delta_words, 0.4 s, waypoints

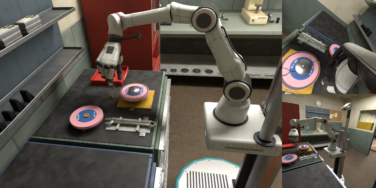R -154 562 915, 0 100 0, -33 0 -95, 39, tips 20 25 170, 22 110 171, 8 62 105, -14 57 94, -31 56 84. Base. Camera 667, -3 57 82, 100 5 0

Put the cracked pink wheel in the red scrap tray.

R right 59 up 1 near 11 cw 28 open 1t501498501i500500500m500500499r500500500l500499501 B500500500
